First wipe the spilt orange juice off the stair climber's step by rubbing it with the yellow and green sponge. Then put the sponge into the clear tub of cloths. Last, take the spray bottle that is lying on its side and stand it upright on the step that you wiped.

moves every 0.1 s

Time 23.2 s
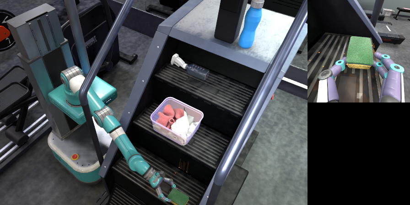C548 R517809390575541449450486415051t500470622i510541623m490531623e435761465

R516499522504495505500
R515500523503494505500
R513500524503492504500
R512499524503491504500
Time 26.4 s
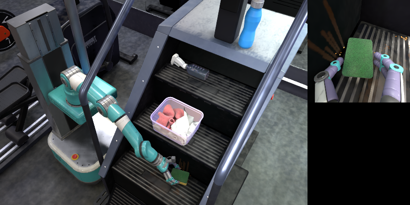C548 R523808412572565476478488403067t500459622i510540623m490540623e440745469

Rt500511500m500491500
Rt500510500m500491500
Rm500494500
hold
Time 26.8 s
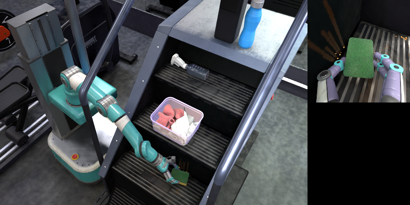C548 R523808412572565476478488403055t500467622i510540623m490533623e440745469

hold
hold
hold
hold
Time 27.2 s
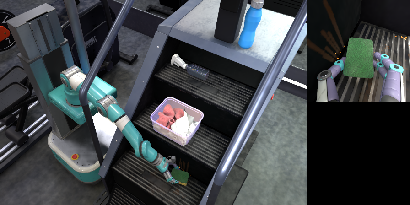C548 R523808412572565476478488403054t500468622i510540623m490533623e440745469

R496491497
R492481495501501500500
R489469494
R487461494
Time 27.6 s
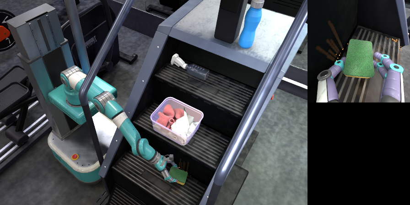C548 R520799410572566476477489403054t500468622i510540623m490532623e439737468

R484454494501502501500
R484451496
R486448500501502501500
R488448503501503502500
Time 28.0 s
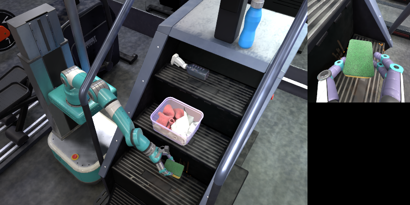C548 R514778409570567474474490404054t500468622i510540623m490532623e434720470

R490447505502503502500
R492447508502503502500
R493448511501503502500
R494448514501503502500
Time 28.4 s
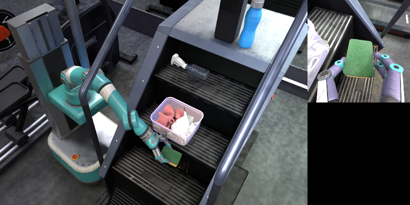C548 R510756413567569472470491405054t500468622i510540623m490532623e429706476

R497450518502503502500
R499453523502503503500
R504459532502502504500
R509466539502501505500
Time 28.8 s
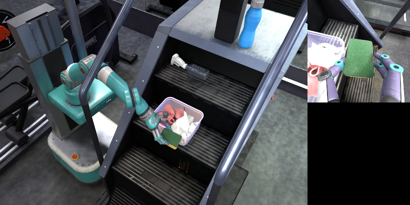C548 R510737424563573472467492406054t500468622i510540623m490532623e427696484

R513477545502500506500
R516487548502500507500
R517499550503500509500
R516509549504499509500
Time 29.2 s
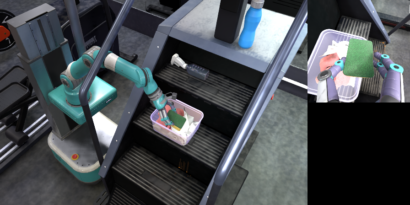C548 R517734444554580474467491406054t500468622i510540623m490532623e430693493

R514521544504499509500
R511530537504499508500
R507536525503499506500
R503536514502499504500
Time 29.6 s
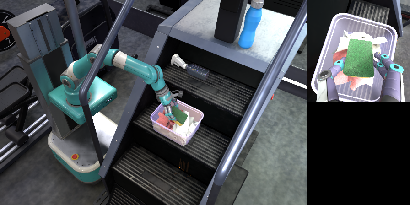C548 R520746458546586478469492405054t500468622i510540623m490532623e435694499

R501530506
R500521501
R500511500
hold
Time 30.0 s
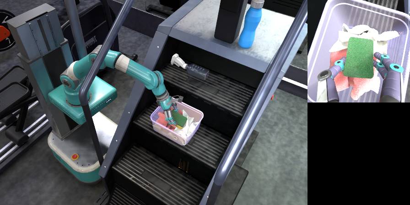C548 R521754459545587479470493405054t500468622i510540623m490532623e436695499

hold
hold
Rt500490500i500501500m500509500
Rt500486500i500503500m500513500
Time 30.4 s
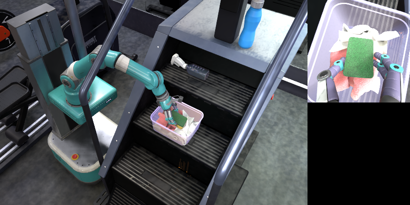C548 R521754459545587479470493405060t500463622i510540623m490536623e436695499

Rt500485499m500514499
Rt500494500m500506500
Rt500500499m500500499
Rt500503500m500498500
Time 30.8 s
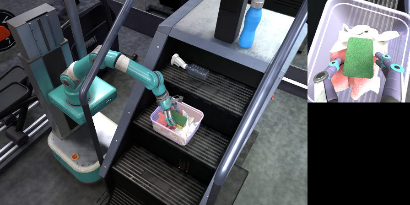C548 R521754459545587479470493405074t500455622i510542623m490544623e436695499

R500496500m500498500
R500488500
R499478500
R498467499502501499500
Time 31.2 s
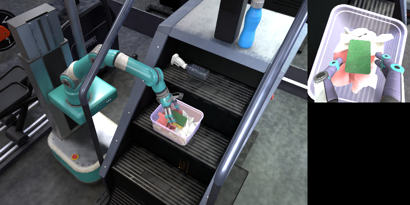C548 R520748459545587479470493405072t500456622i510542623m490543623e436695499

R497459499504502497500
R495454500507503495500
R496455505510504493500
R501461514511505492500
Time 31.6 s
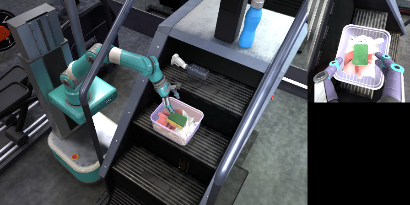C548 R519729460551585486465506407072t500456622i510542623m490543623e433693498

R509468523510506492500
R516473533509507491500
R520477538510507491500
R522478541510507491500
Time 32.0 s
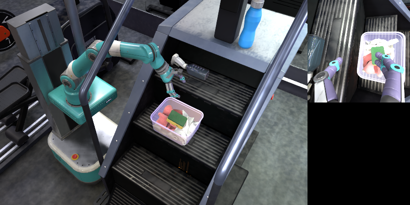C548 R526718474560579492457524413072t500456622i510542623m490543623e433691502

R523481542510507491500
R523484543510507491500
R523488542509507492500
R522494539508507493500
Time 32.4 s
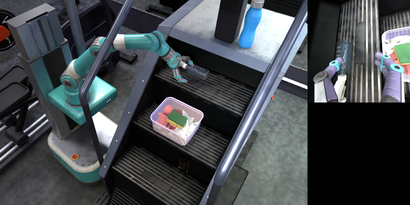C548 R536711492569573496452540422072t500456622i510542623m490543623e436692509

R519499533506506494500
R513502524504504496500
R508504515503502498500
R504503507
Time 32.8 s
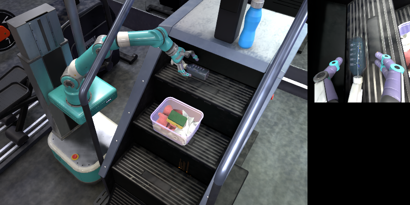C548 R541712502572570496450547427072t500456622i510542623m490543623e438692514

hold
hold
hold
hold
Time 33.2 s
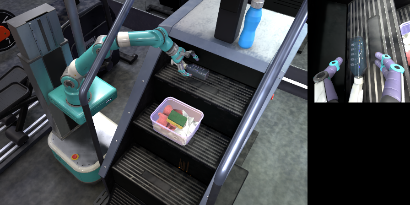C548 R541712502572569496450547427072t500456622i510542623m490543623e438693514

R503504503498500501500
R505509506497499502500
R507513508497499502500
R507512508497499502500
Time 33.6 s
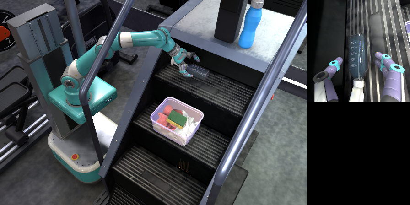C548 R543716504570571494450543425072t500456622i510542623m490543623e440694515

R506510507497499502500
R505509506
R502505503
hold
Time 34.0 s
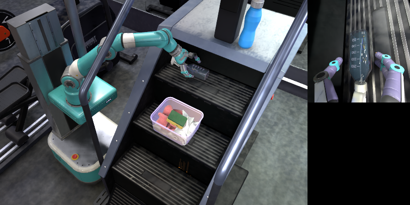C548 R544719506569572493450541424072t500456622i510542623m490543623e442696516

hold
hold
Rt500504500i500495500m500494500
hold
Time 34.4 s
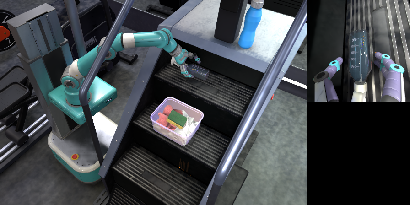C548 R544719506569572493450541424068t500458622i510540623m490540623e442696516

Ri500495500
Rt500503500i500495500m500495500
Ri500495500m500495500
Rt500502500i500495500m500495500
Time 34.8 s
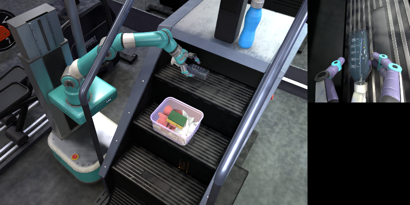C548 R544719506569572493450541424059t500461622i510535623m490534623e442696516

Rt500503500i500495500m500495500
Rt500503500i500495500m500495500
Rt500505500i500495500m500501500
Rt500505500i500495500m500501500
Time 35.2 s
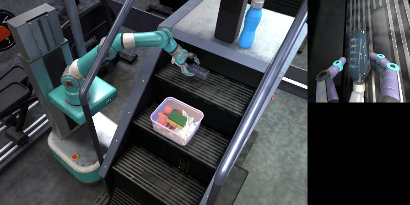C548 R544719506569572493450541424051t500465622i510529623m490532623e442696516

Rt500505500i500495500m500502500
Rt500505500i500495500
Rt500501500i500499500m500499500
Rt500508499i500494499m500493500
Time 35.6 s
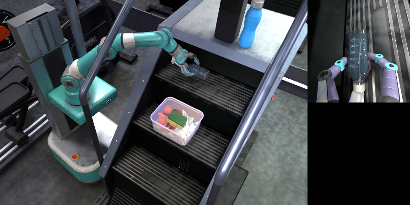C548 R544719506569572493450541424048t500468622i510527623m490533623e442696516

Rt500516497i500488497m500487498
Rt500522494i500483495m500484497
hold
Rt500522494i500482496m500483497
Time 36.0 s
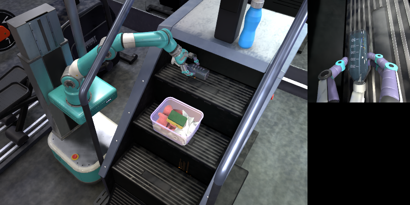C548 R544719506569572493450541424043t500470622i510526623m490530623e442696516

hold
hold
R496495493i500482495
R491489484501502500500
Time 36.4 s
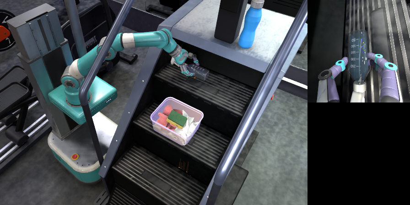C548 R544718504569572493450541424043t500471622i510526623m490530623e442696516

R487483471505507498500
R484480461510513495500
R482483452514518493500
R480488449516521492500
